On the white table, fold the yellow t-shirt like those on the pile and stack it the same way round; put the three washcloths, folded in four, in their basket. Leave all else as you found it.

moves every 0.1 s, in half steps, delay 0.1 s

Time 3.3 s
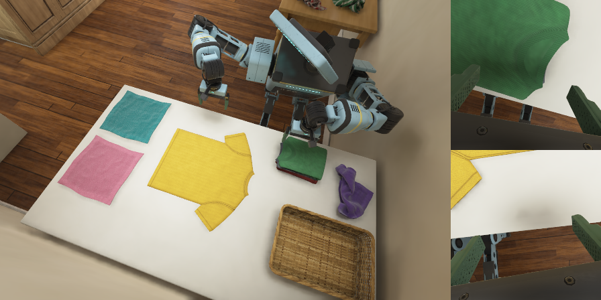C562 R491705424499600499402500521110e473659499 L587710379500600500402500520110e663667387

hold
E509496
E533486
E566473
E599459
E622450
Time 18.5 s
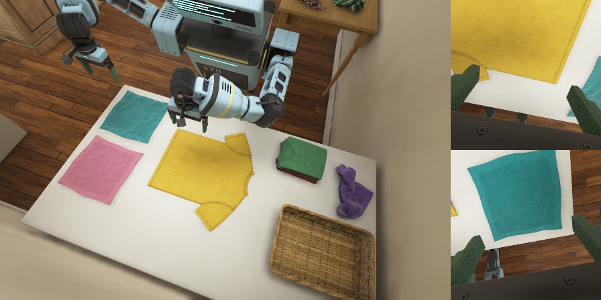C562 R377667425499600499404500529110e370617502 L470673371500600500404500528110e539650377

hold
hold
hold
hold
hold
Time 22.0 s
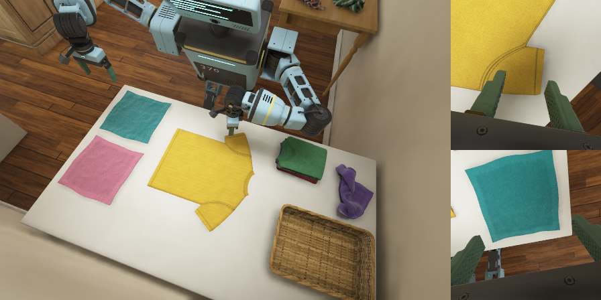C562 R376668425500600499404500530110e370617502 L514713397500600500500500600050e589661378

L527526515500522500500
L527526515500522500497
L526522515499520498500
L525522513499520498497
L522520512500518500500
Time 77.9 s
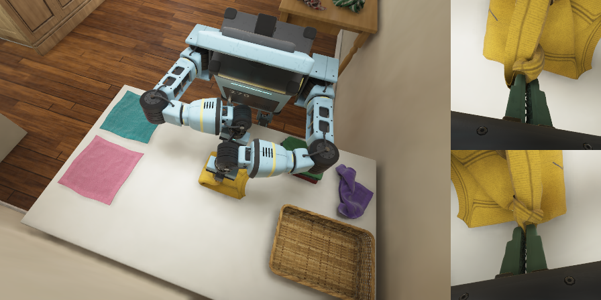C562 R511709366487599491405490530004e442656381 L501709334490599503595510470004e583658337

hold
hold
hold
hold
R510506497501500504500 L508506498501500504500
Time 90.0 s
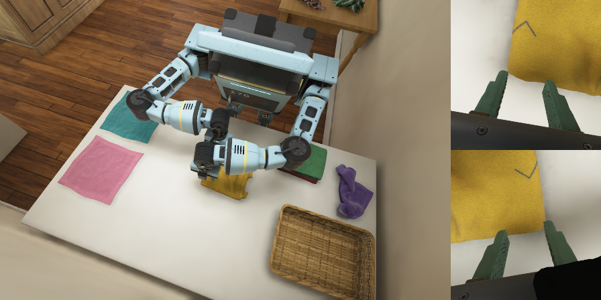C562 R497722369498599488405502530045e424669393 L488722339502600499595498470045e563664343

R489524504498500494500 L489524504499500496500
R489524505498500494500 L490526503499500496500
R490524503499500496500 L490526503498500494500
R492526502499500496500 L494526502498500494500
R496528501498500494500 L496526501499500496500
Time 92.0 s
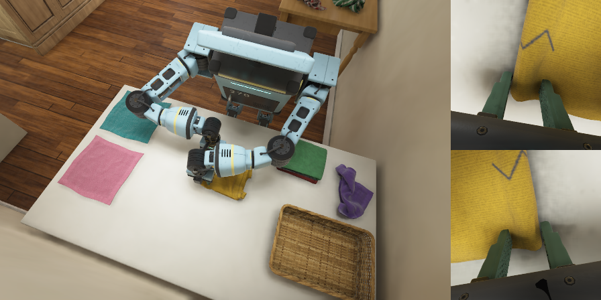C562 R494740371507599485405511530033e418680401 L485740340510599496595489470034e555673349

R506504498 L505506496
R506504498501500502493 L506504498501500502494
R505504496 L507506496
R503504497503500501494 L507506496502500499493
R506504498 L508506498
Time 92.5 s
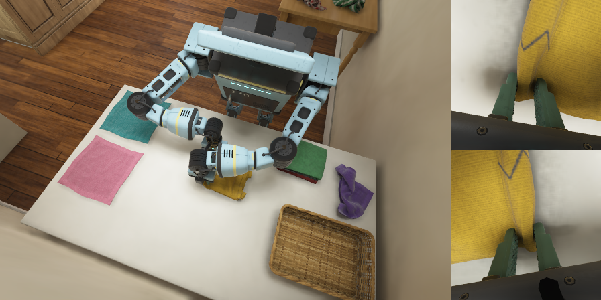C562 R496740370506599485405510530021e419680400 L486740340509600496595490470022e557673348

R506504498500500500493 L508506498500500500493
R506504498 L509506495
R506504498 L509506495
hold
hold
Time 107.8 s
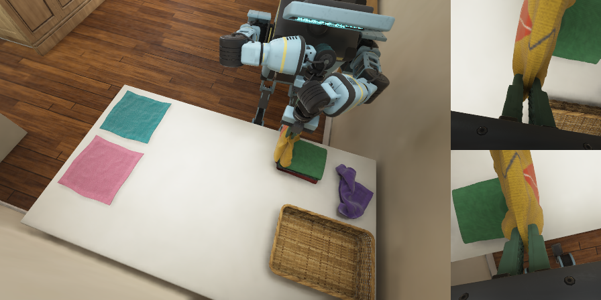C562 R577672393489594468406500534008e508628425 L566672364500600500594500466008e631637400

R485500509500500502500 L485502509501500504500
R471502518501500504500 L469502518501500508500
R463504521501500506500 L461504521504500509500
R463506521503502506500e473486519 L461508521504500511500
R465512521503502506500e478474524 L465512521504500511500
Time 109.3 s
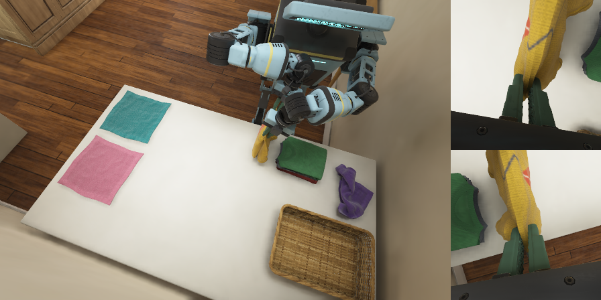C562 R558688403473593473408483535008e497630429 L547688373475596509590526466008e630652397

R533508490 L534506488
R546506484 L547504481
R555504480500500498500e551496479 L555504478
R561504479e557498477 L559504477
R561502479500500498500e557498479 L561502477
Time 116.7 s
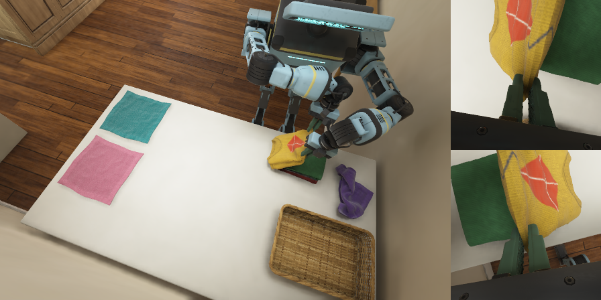C562 R600699388481594470407492535008e535638416 L589699358477597508591524466008e667659391

Re494538491
R502500500e497532492 L500502498
R508506499500500498500e505514495 L508508497
R516514497e510504498 L515514495
R521518494499500496500e514502499 L519518492500500498500
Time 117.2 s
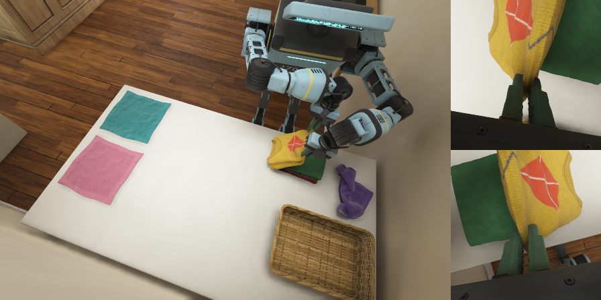C562 R600700387481594471407492535008e535644415 L589700358477597508591524466008e668660391

R523520492497500496500e516510497 L521520490e506504499
R523522492497500496500e514518497 L523522490498500498500
R525524491499500496500e520514498 L525524489498498498500
R527526491499500496500e520516498 L526528489500498498500
R529526491499500494500 L526524487499500496500
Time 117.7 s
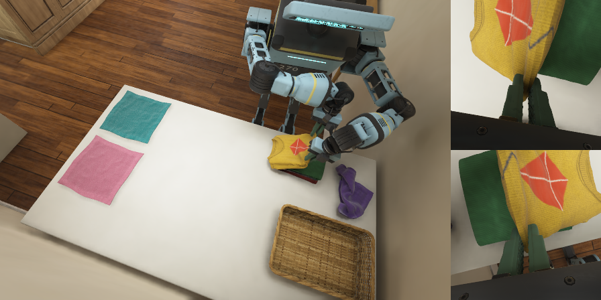C562 R606706385484594469406496535008e540647414 L595705356479597508591522466008e672662392

R529528491499500494500e518534497 L526528489
R529524491497500494500 L526524489498500498500
R531526492497500494500 L528526489497500496500
R531524490497500494500 L528524489497500496500
R529524491499500494500 L526524489497500496500
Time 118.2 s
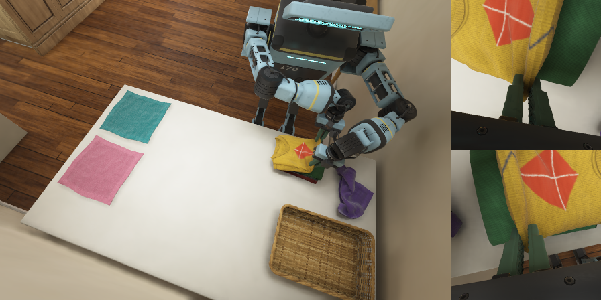C562 R614713382488594468406500535008e545654414 L603713353482598507592519466008e676665392

R527524491499500492500 L525522489
R525522491 L523520490500500498500
R525520493499498494500 L523520490499500496500
R523518494499500494500 L521518490
R519514494497500494500 L517516493498500498500
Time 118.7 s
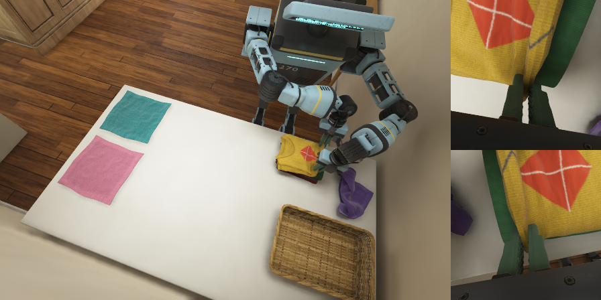C562 R621719380493594466406505535008e550658414 L610719350485599506592516465008e680668393

R512510498e506516501 L511510496
hold
hold
hold
hold
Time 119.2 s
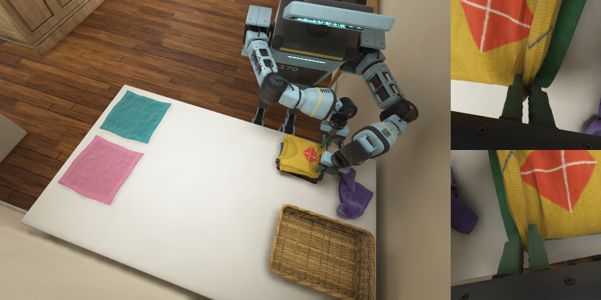C562 R623721379495593465407508535008e552661415 L612721349486599505592515465008e681669394

hold
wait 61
R506498499500500498510 L504498497499500496510
R512498498499500496528 L509498494499498494528
R515498495499500492500 L513498494497500494500
R517498493496500491506e498516500 L517496495497500494506
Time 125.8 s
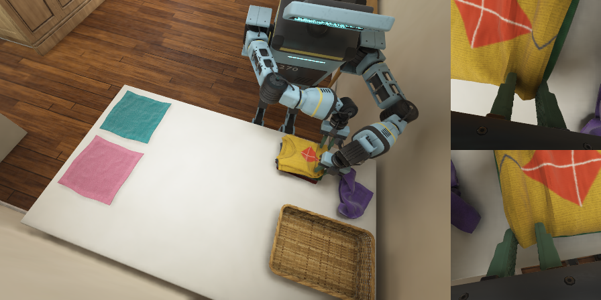C562 R624721379496593465407509535031e552661415 L613721349488599505593513466032e681668394

R515496493496500491500 L519492494499500492500
R513496494496500491500 L519490492499500492500
R513494494496500491500 L515488493497500494500
R511492496496500489500 L511486496497500494500
R509488496496500489500 L506482499499500494500
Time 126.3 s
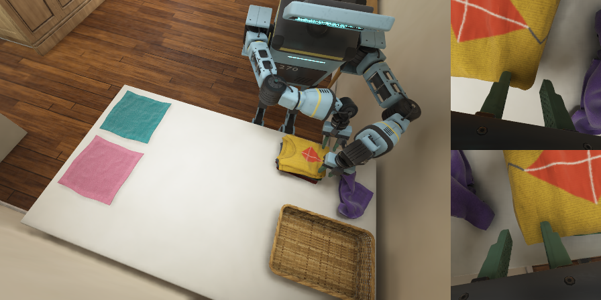C562 R628720377504592462408519534037e552664415 L618718347494600502594507465038e682666394

R504484497496500491500 L500478500499500494500
R502478500 L498476500
R498474500499500496500 L498474502500500498500
R496470503499500496500 L496474503497500496500e496478499
R492466503497500496500 L492474503
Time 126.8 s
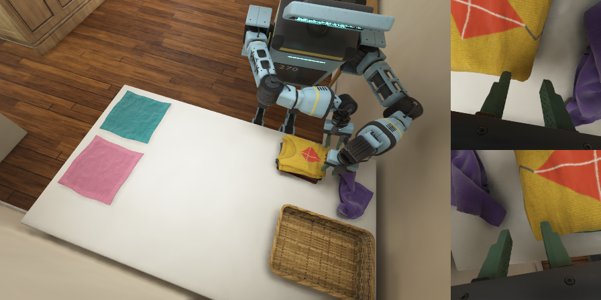C562 R630715377511591459410526534037e549663414 L619712347498600501594503465038e681663393

R492466503497500496500 L491474504500500498500
R489468504 L492478503500500498500
R477476506504498499500 L496488501
R463482511506496501500
R454484514507496503500e457484498 L500500500
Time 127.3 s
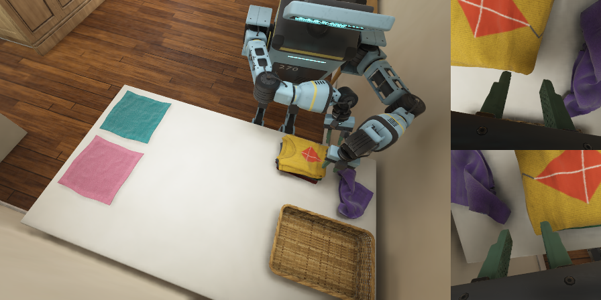C562 R626706378514590459410529533037e543659414 L617707348500600500594500465038e679659393

R448482516507496505500
R446482518507496505500
R444482518507496505500
R438482517509494506500
R436482518509494506500
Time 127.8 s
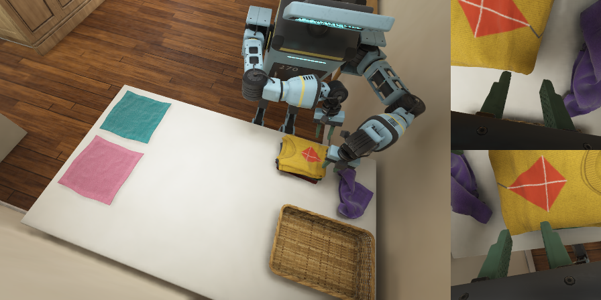C562 R612701382512593465408524531037e530656414 L617706348500600500594500465038e679659393

R435484520509494506500e443486510
R433486522511496506500
R429486521511496506500
R427490521511494506500 L500502500
R427492521511494506500
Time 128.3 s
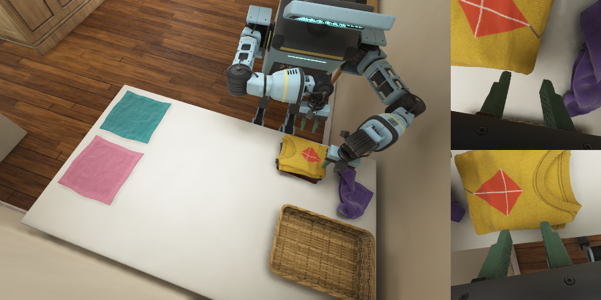C562 R594697388509596474406516528037e515654417 L617707348500600500594500465038e679659393

R425494522511494506500
R425496522509494504500e442498525
R425500522509496504500e438496530
R424502520509498504500
R426500520509498504500
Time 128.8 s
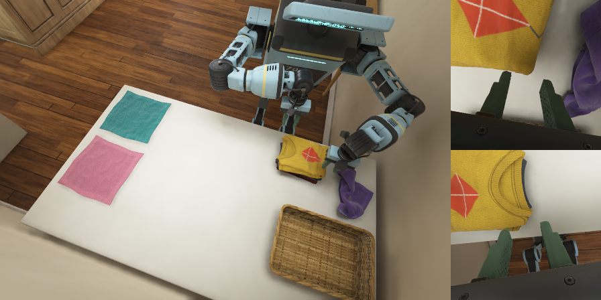C562 R574696394506599484404510525037e498654423 L617707348500600500594500465038e679659393

R427502521509498504500
R428502519509498503500
R430502519509498503500
R434504518507498503500
R438504515507500503500
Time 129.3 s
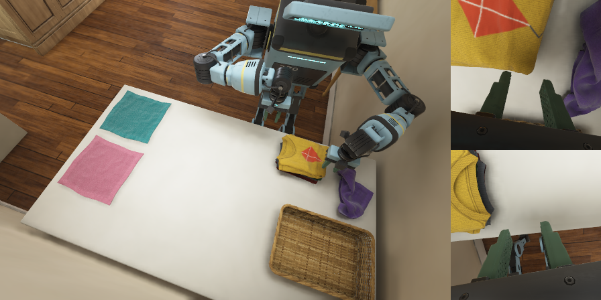C562 R554696400503600492403505523037e483656433 L617707348500600500594500465038e679659393

R440504515507500503500e464500537
R444504514507498503500e466498537
R446506514507498503500e472502534
R450506513507498503500e472504534
R457506512
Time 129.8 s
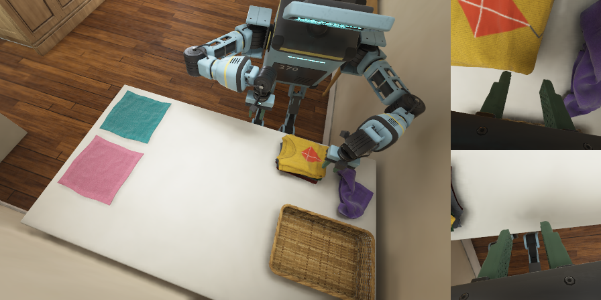C562 R537697404501600498403502522037e472657444 L617707348500600500594500465038e679659393

R475504507502500502500
hold
R500500500
hold
hold
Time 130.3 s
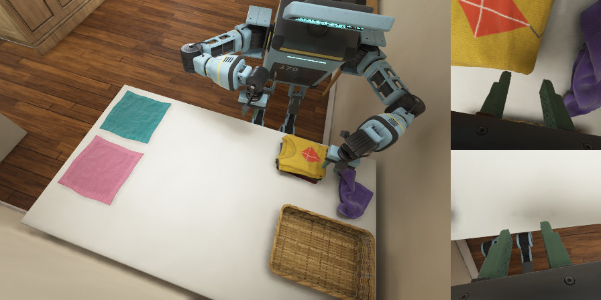C562 R531698406500600500402500522037e469657448 L617707348500600500594500465038e679659393

L502500500
L504500499 B501498500
L506500501 B501497500
L508500501 B501496499
L511500502 B501495499
L514500501 B502493499
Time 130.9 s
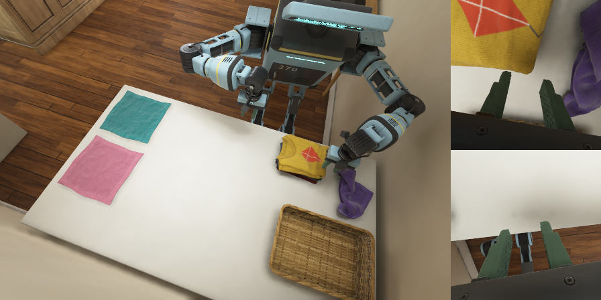C562 R530698406500600500402500522037e468657448 L617706347500600500594500465038e679659393

L516500501 B502492500
L518500501 B502492499
L521500502 B502491499
L523500504 B503490499
L525500503 B503489499
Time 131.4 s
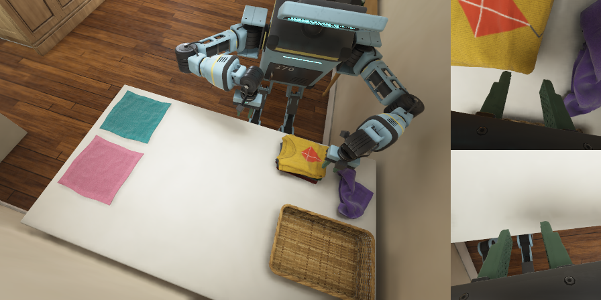C562 R525698406500600500402500522037e462657448 L617706348500600500594500465038e678660393

L525500501 B504488499
L529500503500498500500 B504487499
L531500502 B504486498
L533500502e526494509 B503486498
L533500502 B504485498
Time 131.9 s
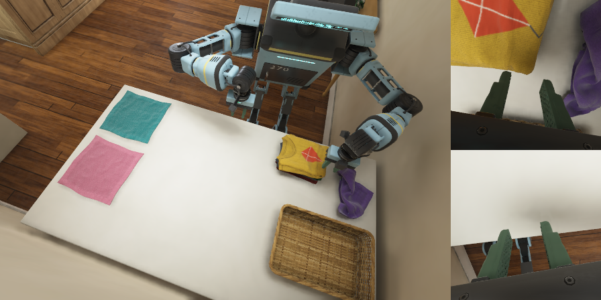C562 R518698405500600500403500523037e456657448 L617706348500600500594500465038e678660394

L535500503 B504485499
L533500504 B504485499
L535500503 B504484498
L537500503500498500500 B505483498
L535500503 B505484498
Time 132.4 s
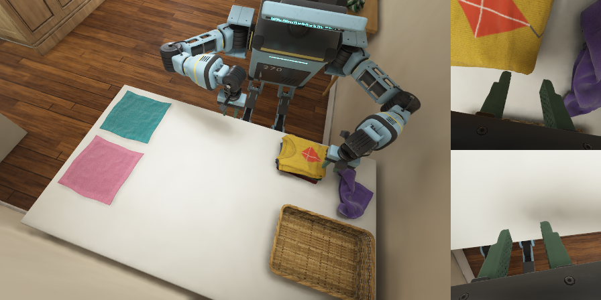C562 R509698405500600500403500523037e447657448 L617706348500600500594500465038e676660397

L535500503 B504484498
L539502502 B504484498
L538500505 B504484499
L535500503 B505484499
L533500503 B505484498
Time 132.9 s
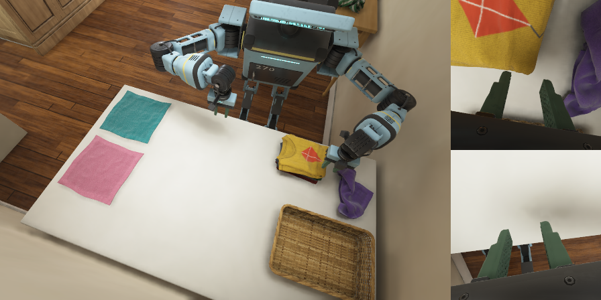C562 R498698405500600500403500524037e436657449 L617706348500600500594500465038e673660400

L533500503502498500500 B504484498
L535500503e522492516 B504485499
L531500504 B504486499
L531500502 B504486498
L529502502 B503487498
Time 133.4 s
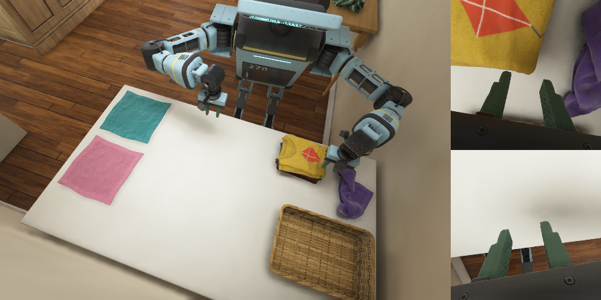C562 R490698405500600499403500524037e429657449 L616706348500600500594500465038e670659402

L527498502 B503488499
L526500505 B503488499
L527500502498498500500 B503489499
L520500500 B503490499
L519500502 B503491499
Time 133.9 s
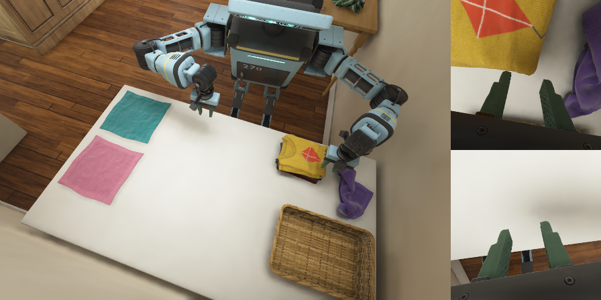C562 R482698405500600500403500525037e422657449 L616706348500600500594500465038e667660405

L517500502 B502492499
L516500501 B502494499
L515500501 B501495499
L510502500 B501495500
L506500501
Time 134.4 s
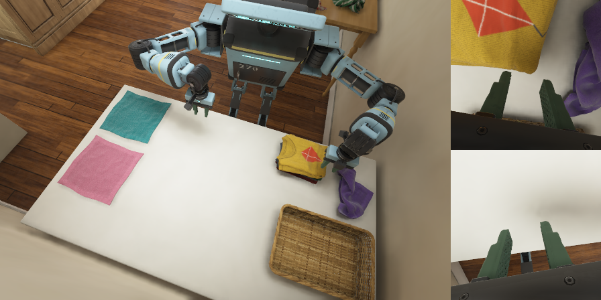C562 R478698405500600500403500525037e417657450 L616706348500600500594500465038e665660406

L504500501 B501498500
hold
hold
L500500500
hold
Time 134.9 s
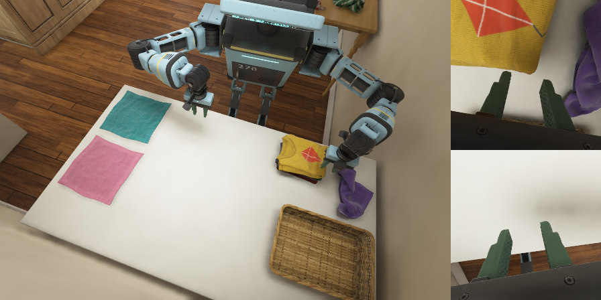C562 R477698405500600500403500525037e416657449 L616707348500600500594500465038e665660407

hold
L505502503500492500500
L509504504500484500500
L513506505500480500500
L514506507500480500500
L514506507500478500500
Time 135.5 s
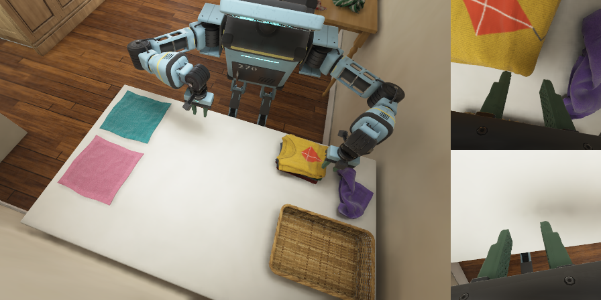C562 R477698405500600500403500525037e416657449 L617707349500600500597500474038e666660408

L516504507500476500500
L516506507500476500500
L516506509500474500500
L516506509500474500500
L518506508500474500503
